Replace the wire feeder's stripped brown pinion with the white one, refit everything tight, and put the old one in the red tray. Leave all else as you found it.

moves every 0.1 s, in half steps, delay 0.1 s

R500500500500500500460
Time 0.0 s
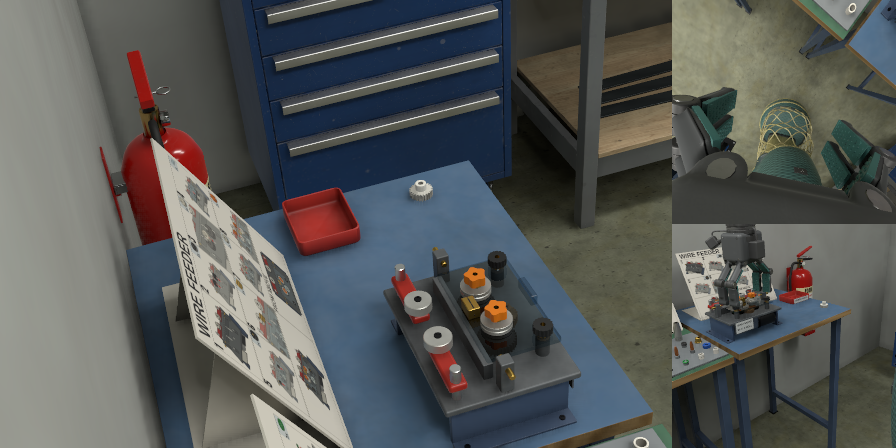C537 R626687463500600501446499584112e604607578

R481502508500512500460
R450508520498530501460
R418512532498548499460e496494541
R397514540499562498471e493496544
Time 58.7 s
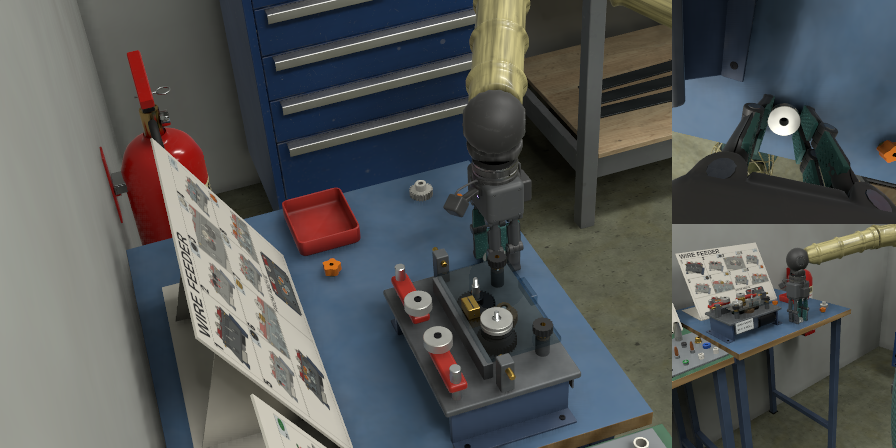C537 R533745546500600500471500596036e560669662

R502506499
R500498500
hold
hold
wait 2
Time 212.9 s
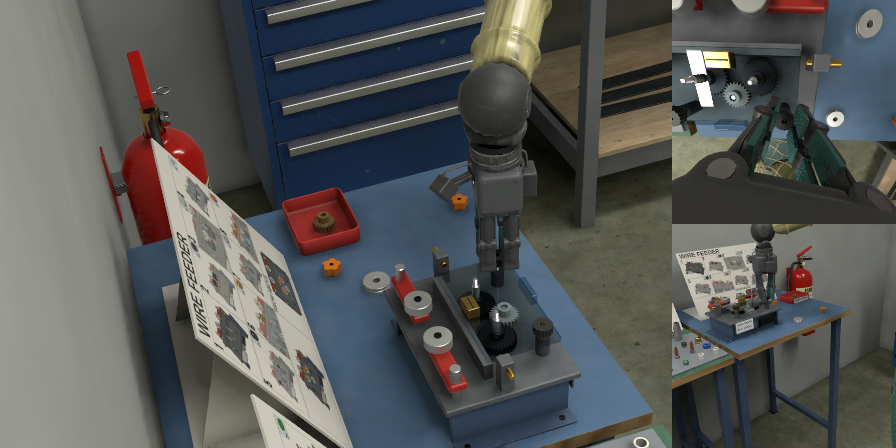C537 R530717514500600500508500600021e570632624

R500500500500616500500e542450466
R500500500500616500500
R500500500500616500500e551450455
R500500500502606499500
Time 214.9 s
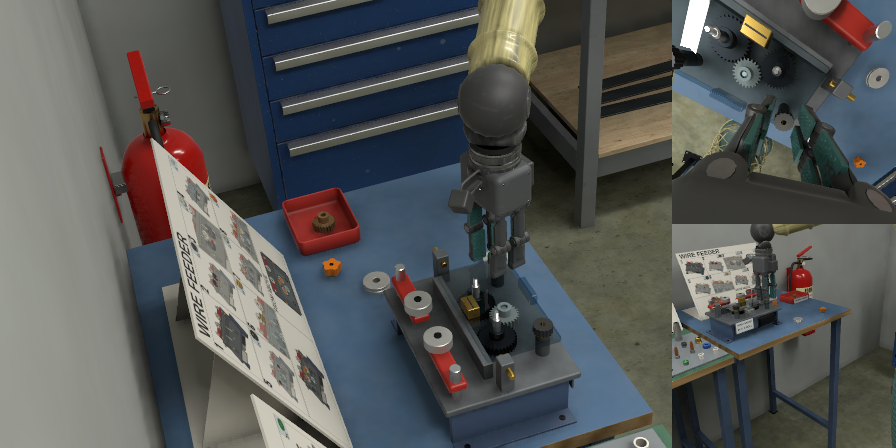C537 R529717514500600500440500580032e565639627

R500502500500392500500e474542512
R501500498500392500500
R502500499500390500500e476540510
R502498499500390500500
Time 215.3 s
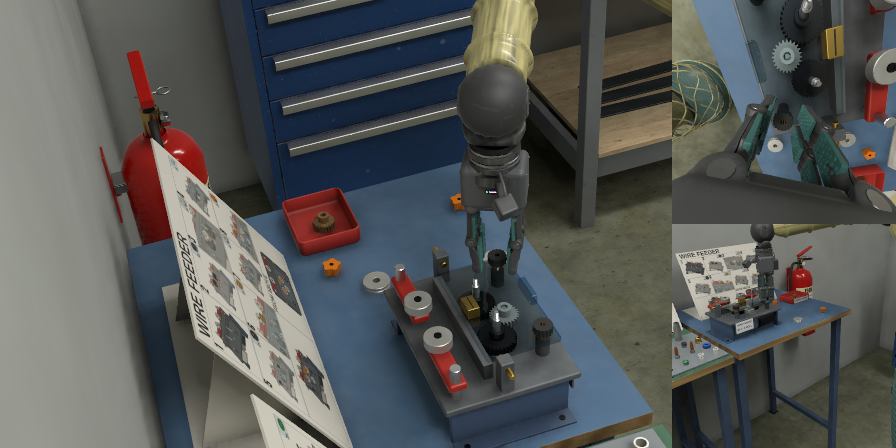C537 R529717514500600500401500512032e560647630

R500502500500392500500e479536506
R502500499500392500500
R502500499500394500500e483534505
R502498499500394500500
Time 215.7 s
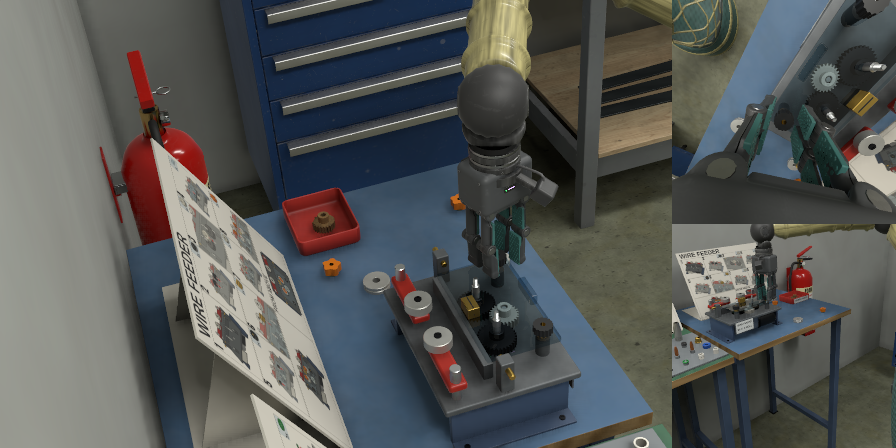C537 R529717514500600500423500436032e556655631

R499502498500396500500e486530502
R499500498500396500500
R500500500500396500500e486530502
R502498499500396500500
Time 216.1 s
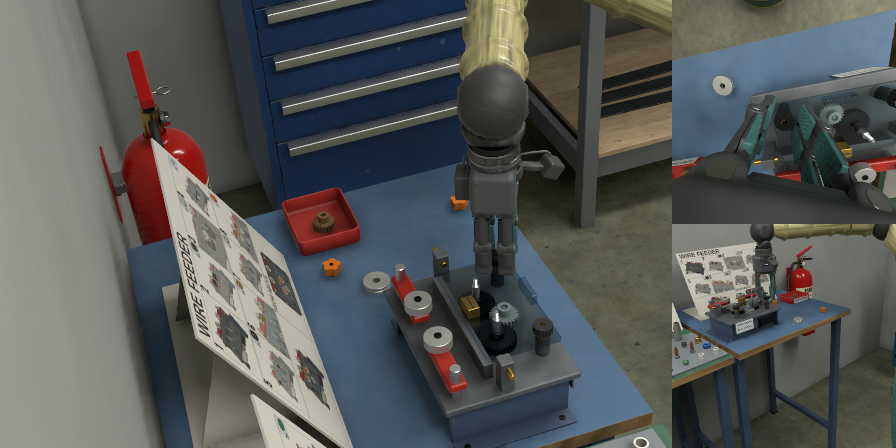C537 R529717513500600500491500400032e553661632

R502502499500396500500e488528502
R500500500500396500500
R500500500500402500468e490524501
R502498499500466500500
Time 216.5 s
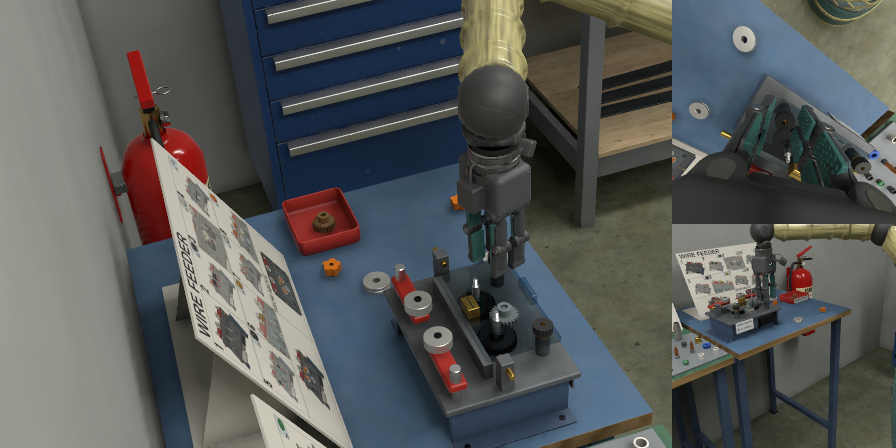C537 R529717514500600500563500422032e550667632

R502502499500548500500
R500498500500594500500e509480501
R500498500500604500500
R500498500500606500500e510476499
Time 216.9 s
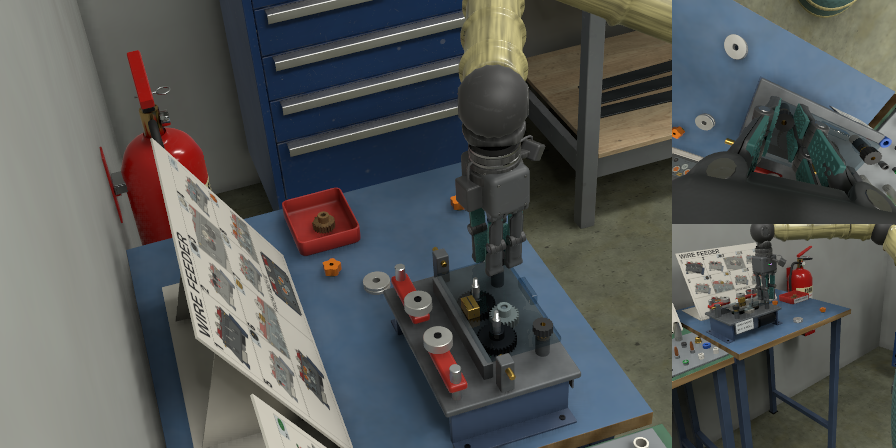C537 R529717513501600500533500406020e551666632

R500498500501606502500
R500498500500604500500e511474496
R500498500500604500500
R500498500502604499500e515470495
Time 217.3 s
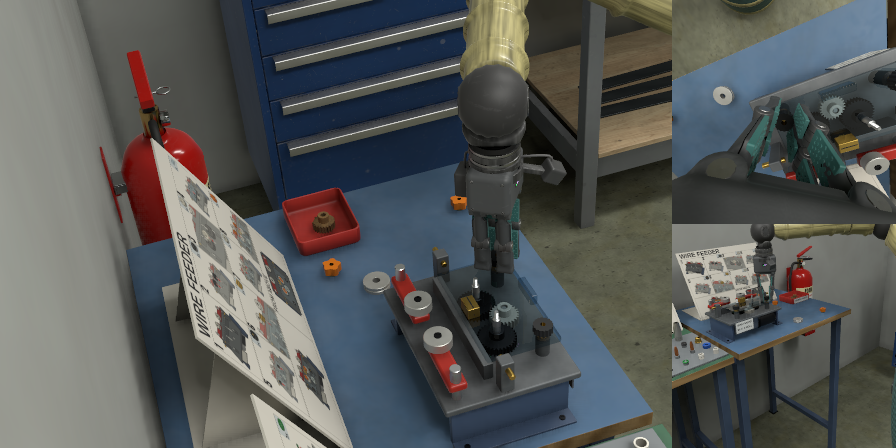C537 R529717514500600500457500410020e553660632

R500498500502606499500
R500498500502606499500e515470493
R500498500502608499500
R500498500502608499500e519466492
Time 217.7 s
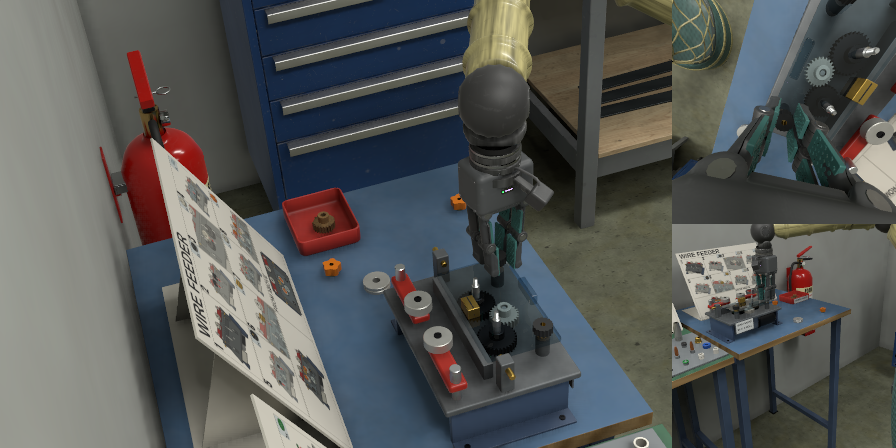C537 R529717514500600500405500467020e556654631

R500498500502610499500
R500498500500610500500e520466490
R500498500500608500500
R500498500499608498500e525462486
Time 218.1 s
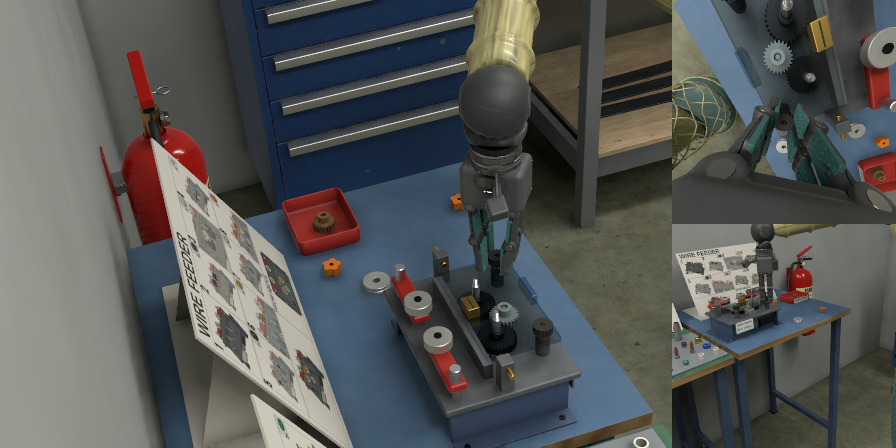C537 R529718514500600500412500547020e561646629

R500498500499610498500e525460486
R500498500500610500500
R500498500500612500500e531456480
R500498500500614500500
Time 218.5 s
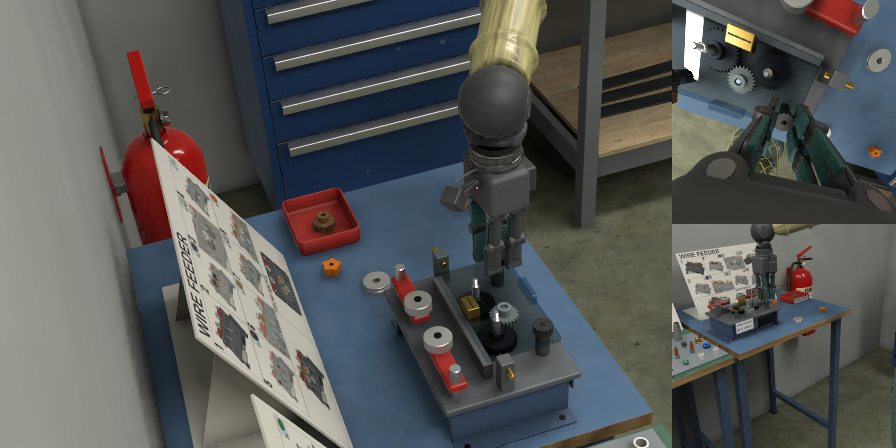C537 R529718514500600500474500597020e566637626

R500498500500616500500e537454476
R500498500500614500500
R500498500500614500500e544450466
R500498500500616500500
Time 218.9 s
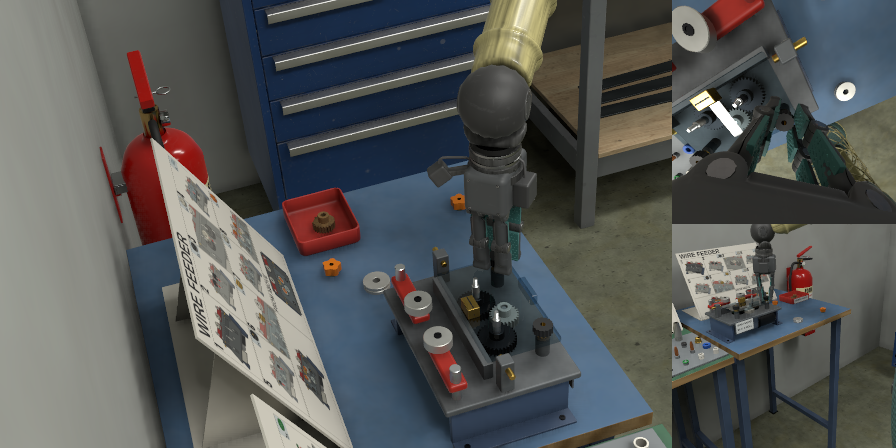C537 R529718514500600500556500583020e574627620

R500498500500618500500e552448457
R500498500500592500500
R500498500500546500500
hold
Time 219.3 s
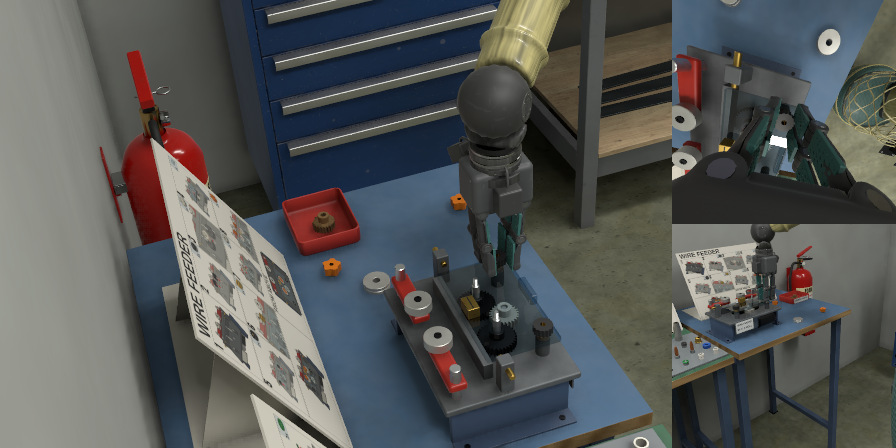C537 R529718514500600500597500524020e584617612

hold
R500498500500450500512e474524525
R500498500500400500500e451546544
R500498500500380500500e446554548
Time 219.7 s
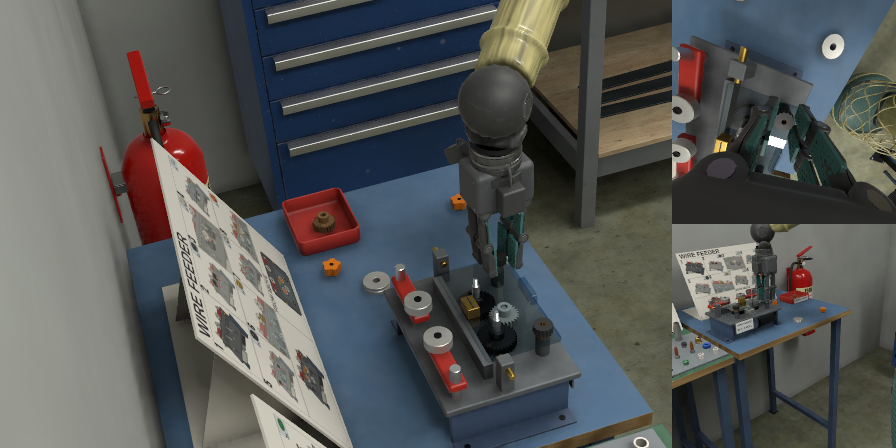C537 R529717514500600500589500545031e583618613

R500500500500380500500
R502500499500384500500e454554535
R502500499500386500500e457554532
R500502500500386500500e460552527
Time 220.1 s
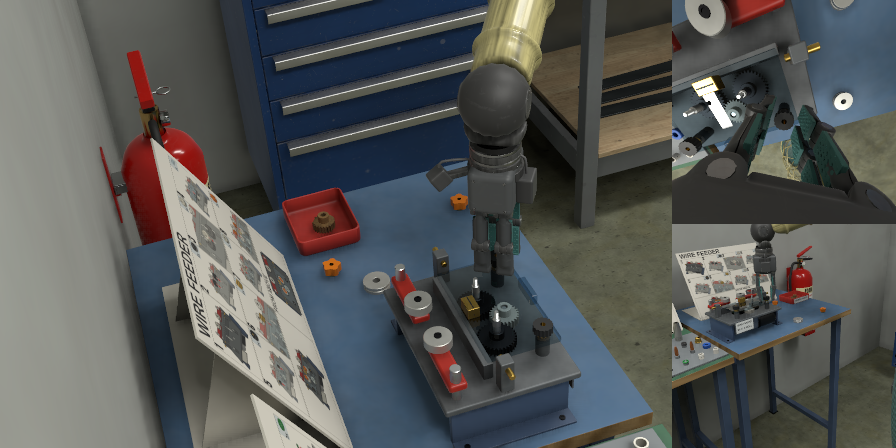C537 R530717514500600500521500598032e572629622

R500502500500386500500
R502500499500388500500e468544518
R501500498501390502500e469546516
R499500498500392500500
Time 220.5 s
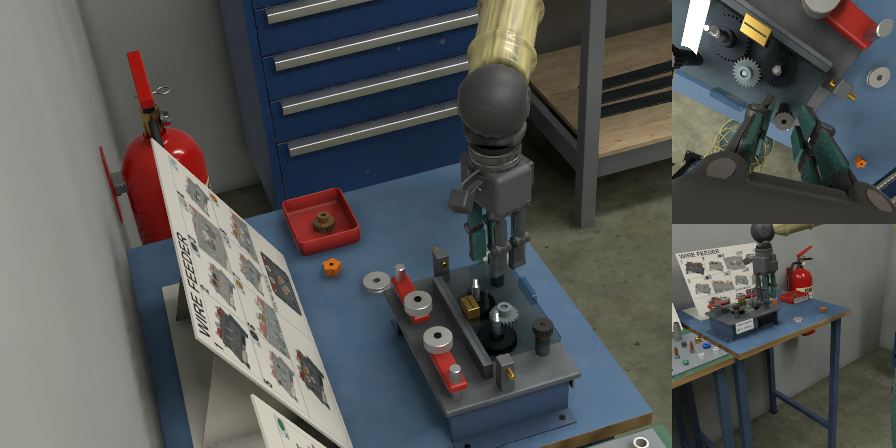C537 R529717514500600500440500580032e565640627

R500500500500392500500e476538511
R502500499500390500500
R502500499500390500500e478538509
R500500500500392500500
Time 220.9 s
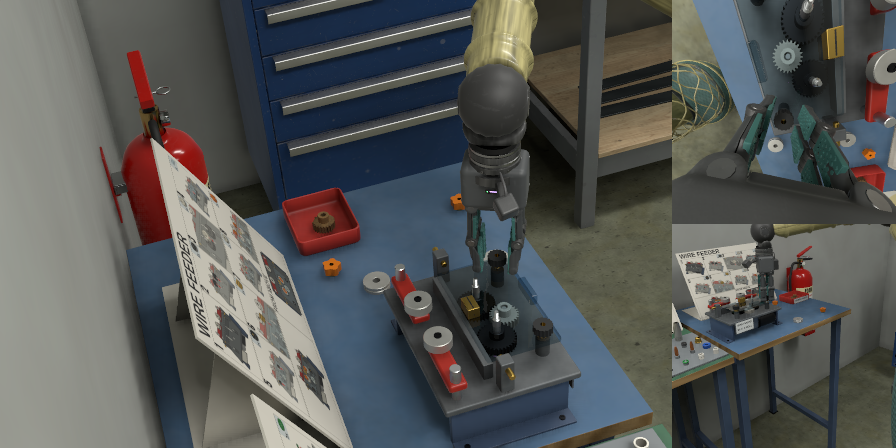C537 R529717514500600500401500511032e560648630

R500500500500392500500e480536508
R502500499501392502500
R501502498500392500500e483534505
R500500500500394500500
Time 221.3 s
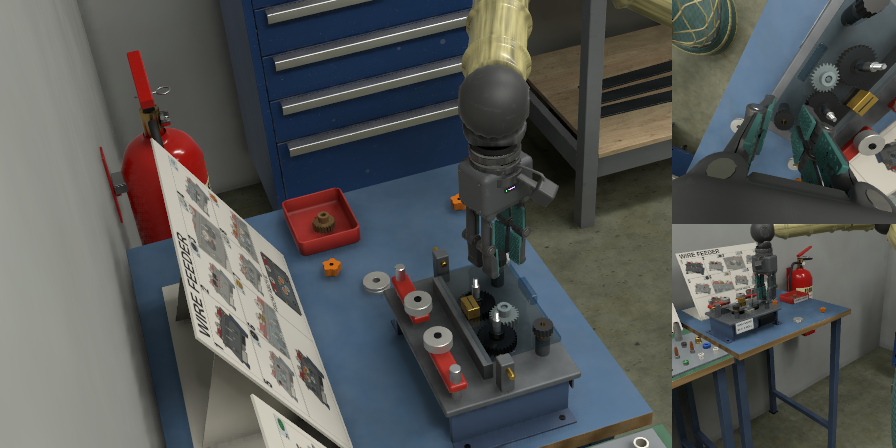C537 R529717514500600500423500436032e555655631

R500500500500396500500e487530504
R502498499500396500500
R501500498500396500500e486528502
R502500499500396500500
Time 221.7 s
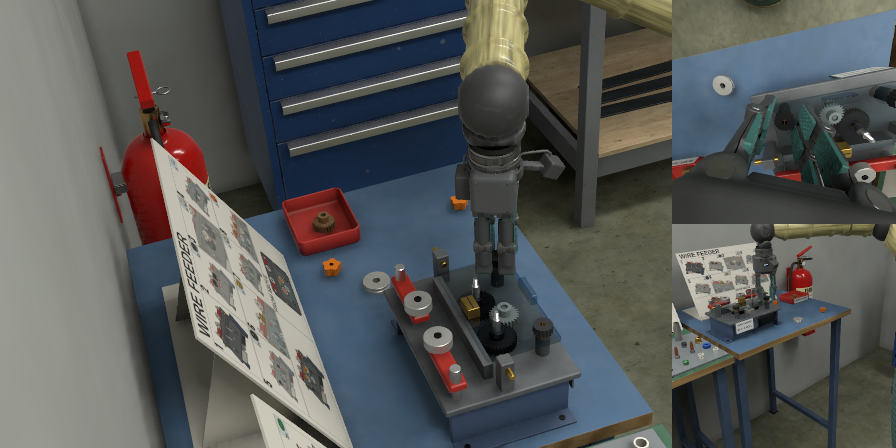C537 R529717514500600500491500400032e552662632

R500502500500396500500e488528502
R500500500500396500500
R502500499500402500468e489524499
R502498499500466500500
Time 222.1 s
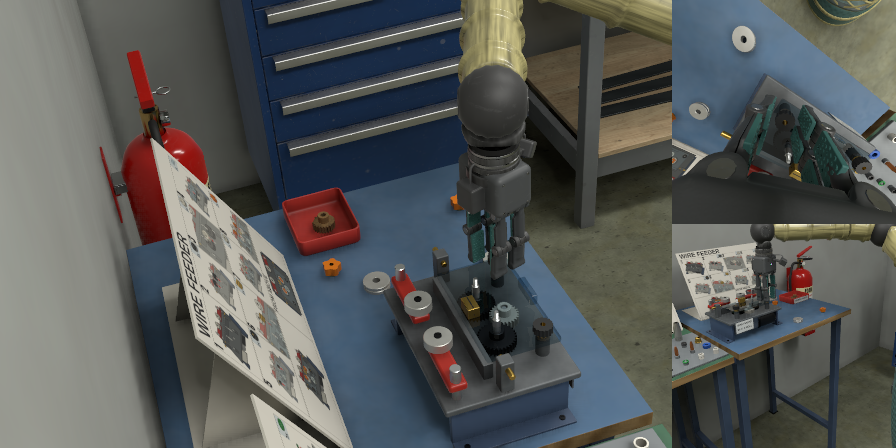C537 R529717514500600500563500422032e550667632

R499500498500548500500
R500500500500594500500e510478499
R500500500500606500500
R500500500500606500500e510478499
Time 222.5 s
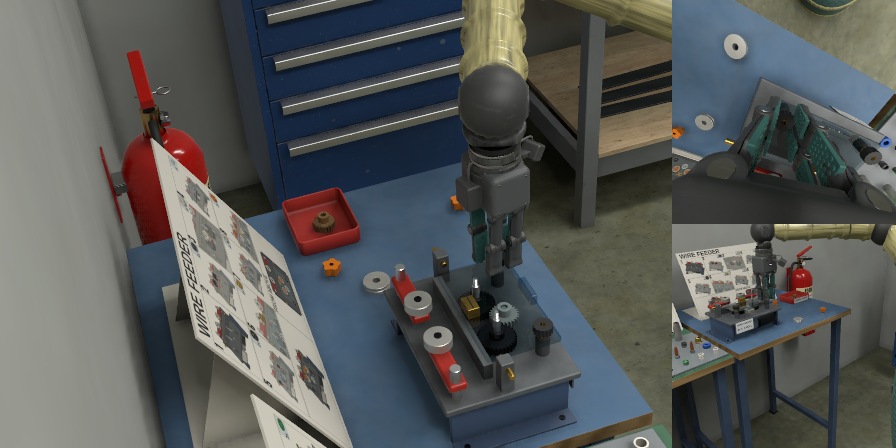C537 R529717513500600500534500406020e550666632

R500500500500606500500
R500500500500604500500e512474498
R500500500502604499500
R500500500502604499500e513474496
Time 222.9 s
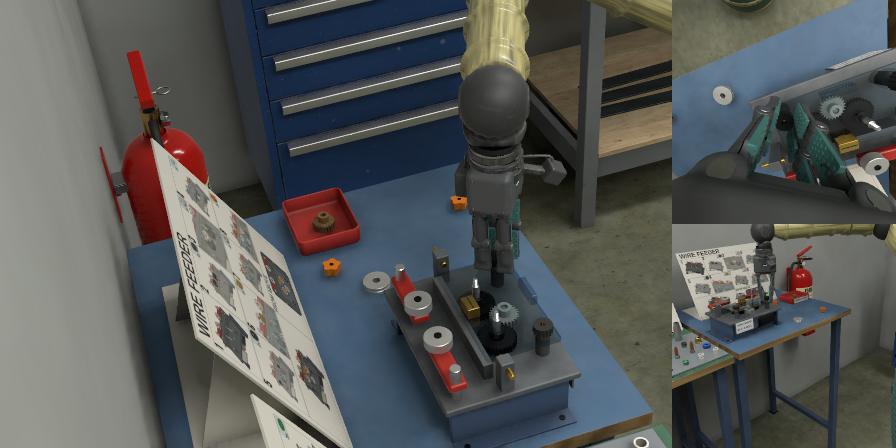C537 R529717514500600500457500410020e553661632

R500500500500606500500
R500500500502608499500e515470493
R500500500502608499500
R500500500500610500500e517468493
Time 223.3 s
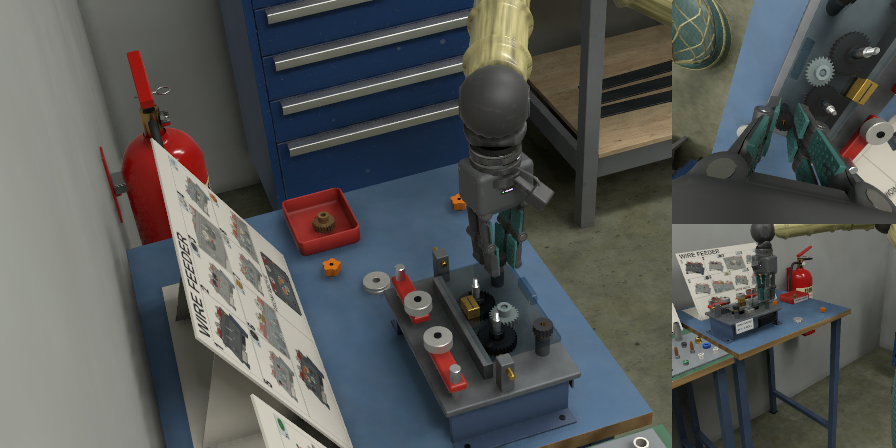C537 R529718514500600500405500467020e556654631

R500500500500610500500
R500500500500610500500e520464490
R500500500499610498500
R500500500499608498500e524464489
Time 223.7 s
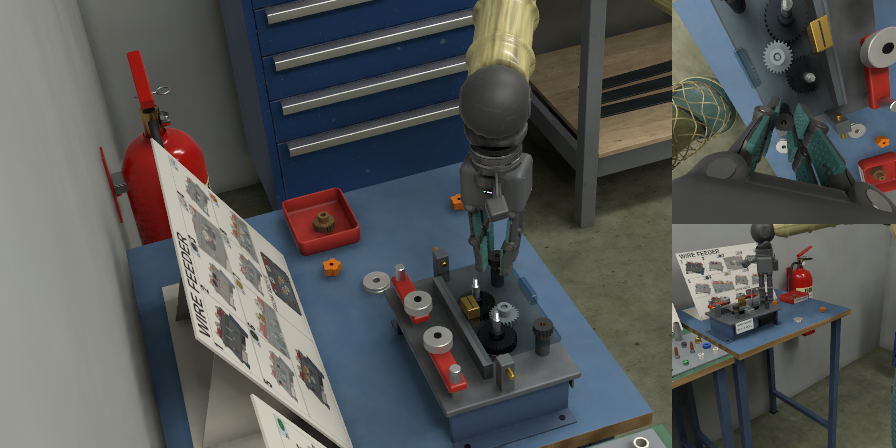C537 R529718514499600500412500547020e560647629

R500500500500608500500
R500498500500608500500e526460484
R500498500499608498500
R500498500499610498500e531458480
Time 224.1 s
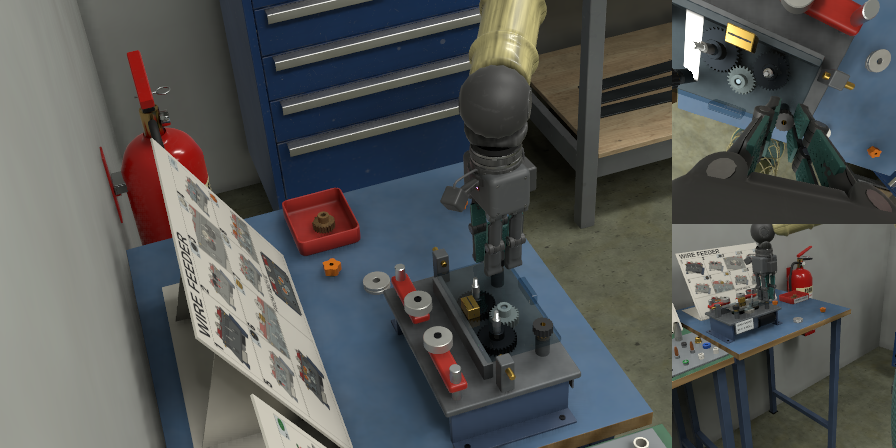C537 R529718514500600500473500596020e566638626

R500498500500614500500
R500498500500614500500e537452472
R500498500500614500500
R500498500500614500500e545450463
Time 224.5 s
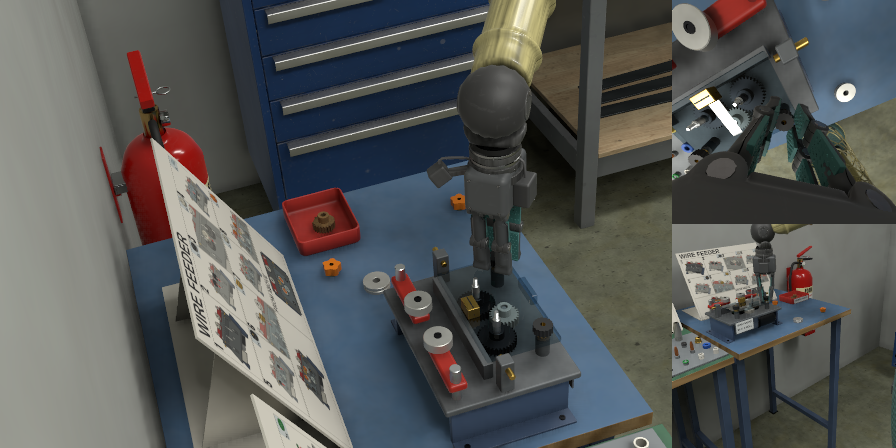C537 R529718514500600500555500584020e573628621

R500498500500616500500
R500498500500596500500e543458462
R500498500502552499500
hold
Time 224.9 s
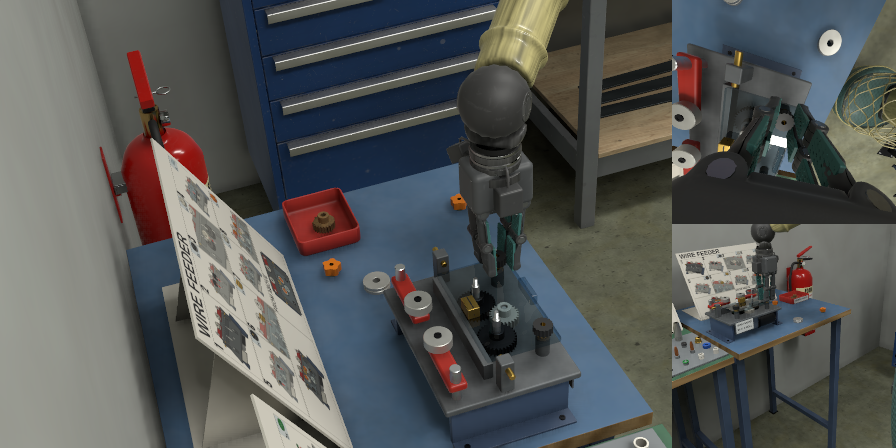C537 R529718514500600500597500525020e583618613

hold
R500498500500450500512e475524522
R500498500500400500500e454546541
R500498500500382500500e448552543
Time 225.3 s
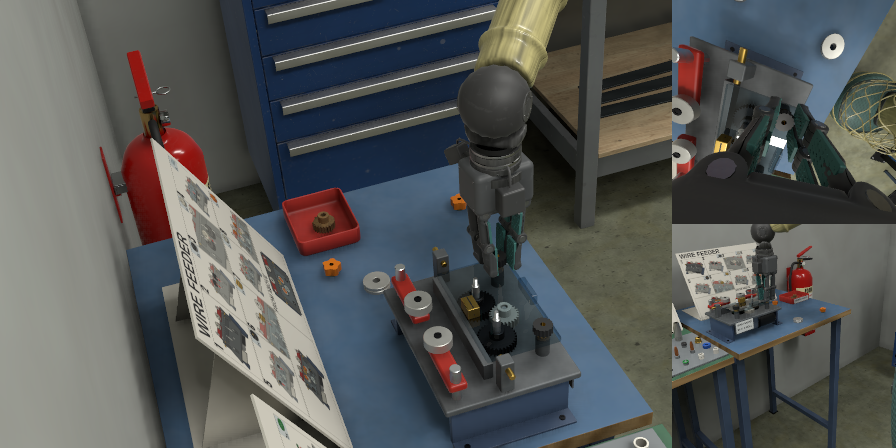C537 R529718514500600500589500545024e582619614

R500500500502384501500e453552537
R502502499502386501500
R502502499500386500500e459552529
R500500500500388500500
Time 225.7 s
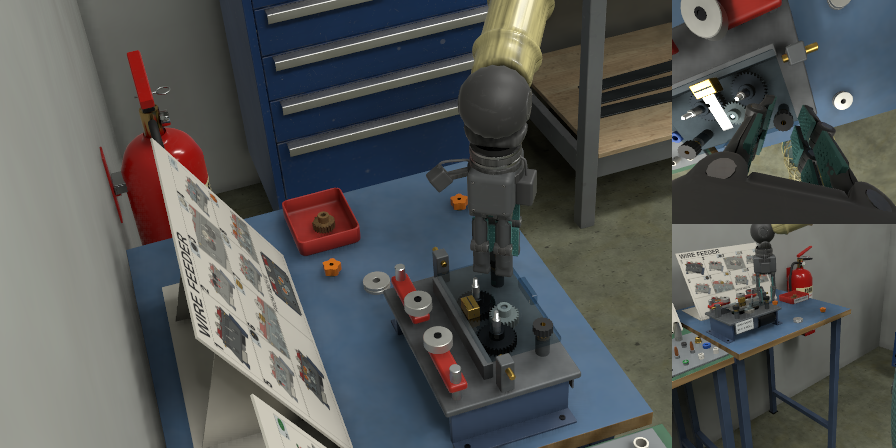C537 R529718514499600500523500597032e572630622

R500500500500390500500e465548521
R501500498500390500500
R502500499500392500500e469544516
R500500500500392500500
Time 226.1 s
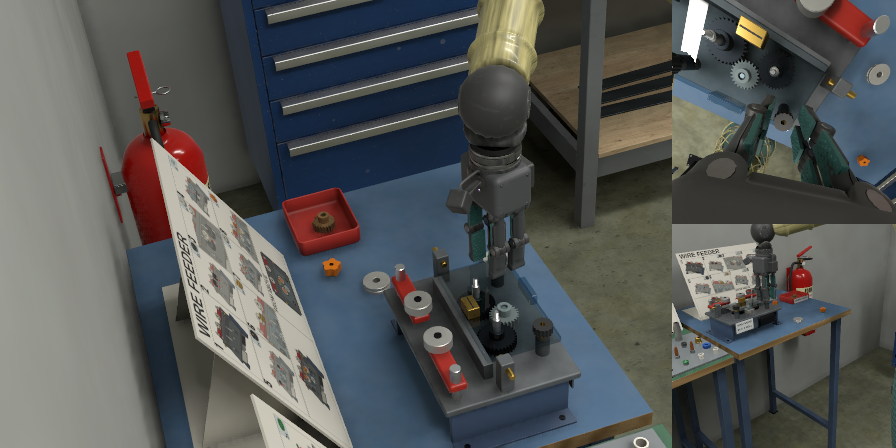C537 R529718514500600500444500583032e565640627

R500502500500392500500e474540510
R502500499500392500500
R502500499500392500500e479538506
R500500500500390500500
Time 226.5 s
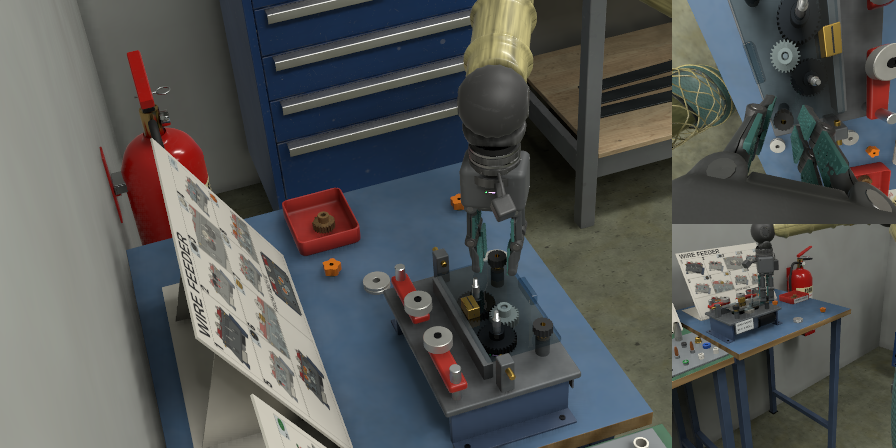C537 R529718514500600500401500516032e559648630

R500500500500390500500e480536504
R501500498501392502500
R501500498501394502500e482532503
R502500499500396500500
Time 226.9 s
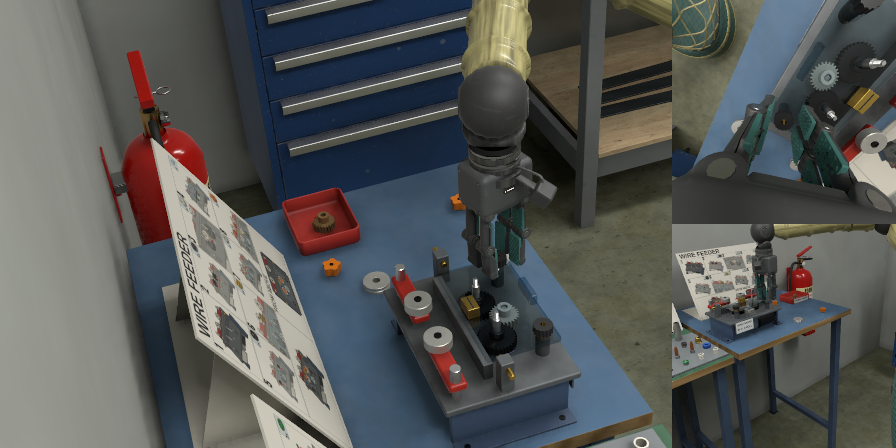C537 R529718514500600500421500439032e555656631

R500500500500396500500e484532503
R500500500500396500500
R502500499500396500500e488528502
R502500499500396500500
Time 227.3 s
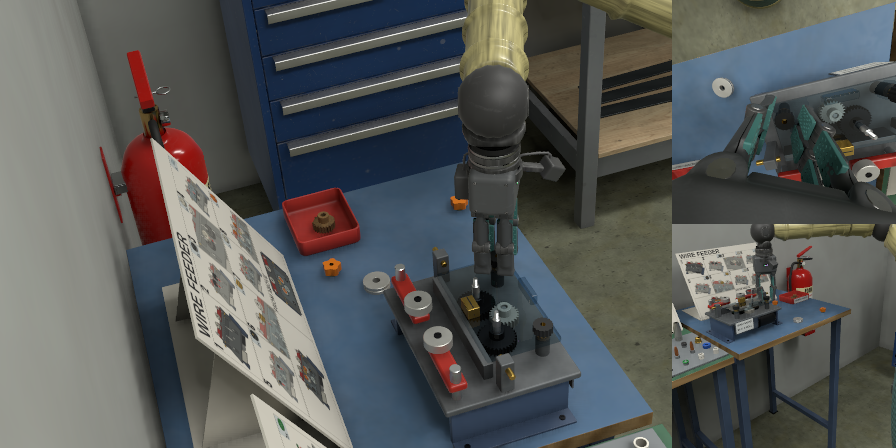C537 R529718514500600500487500401032e552662632

R500500500500396500500e489524499
R499500498500396500500
R501500498500396500468e489526499
R502500499500448500500
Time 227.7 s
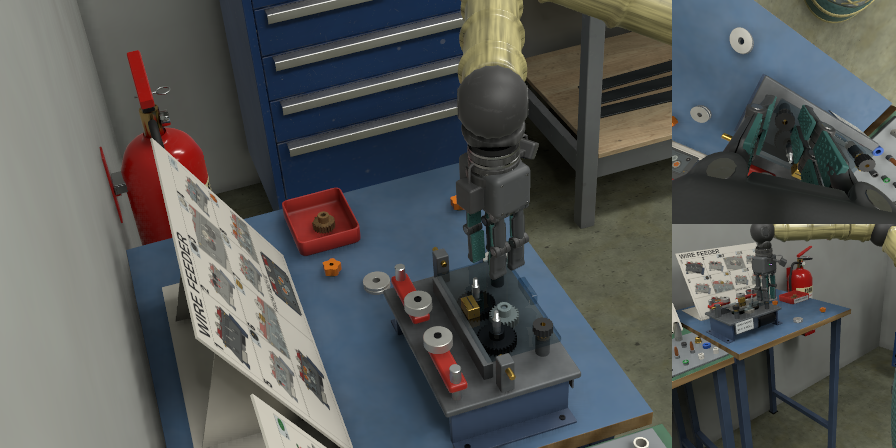C537 R529718514500600500560500420032e550667632

R500500500500532500500
R500500500500588500500e508480500
R500500500500606500500
R500500500502606499500e510476499
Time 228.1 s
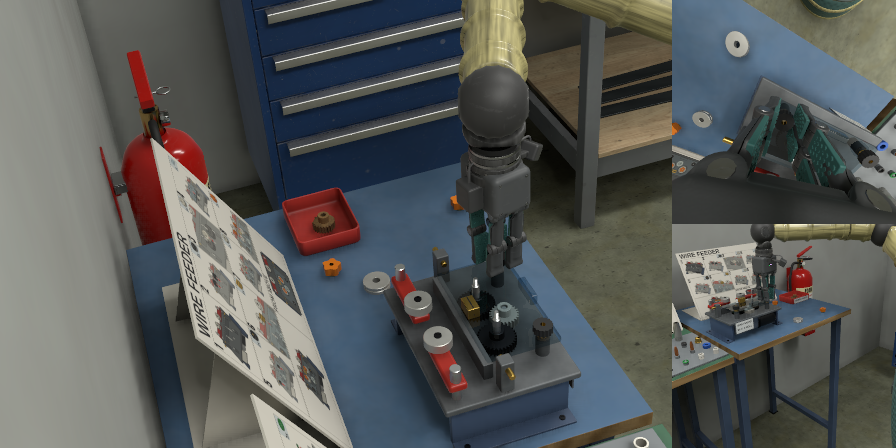C537 R529718513500600500537500407021e550667632

R500500500502604499500
R500500500502604499500e511474496
R500500500500604500500
R500498500502604499500e511474496
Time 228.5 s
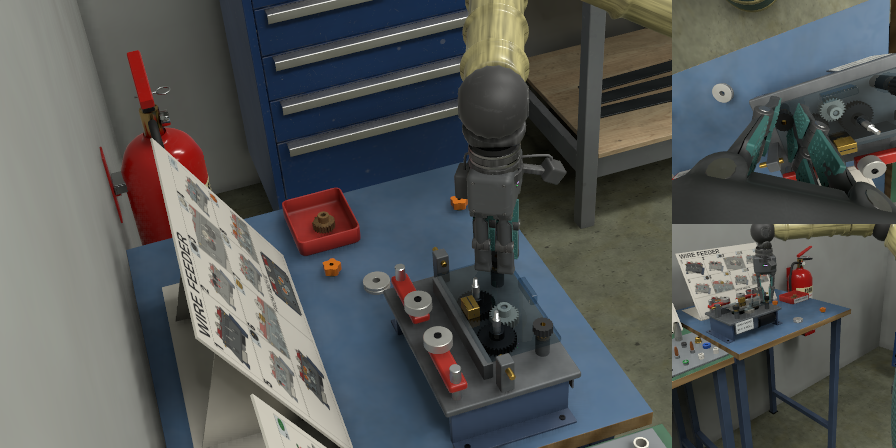C537 R529718514500600500461500408021e552662632

R500498500502606499500
R500498500502604499500e515470495
R500498500502604499500
R500498500502606499500e517468493
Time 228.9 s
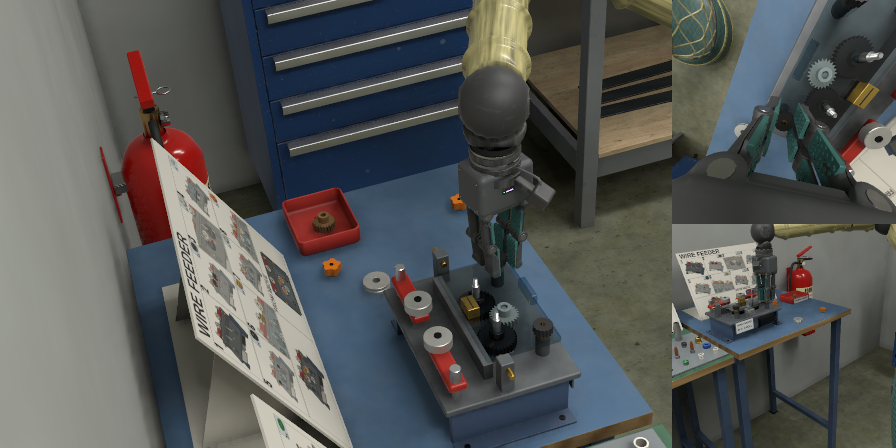C537 R529718514500600500407500462020e555656631

R500498500502608499500
R500498500500608500500e520466492
R500498500500610500500
R500498500500610500500e522462489
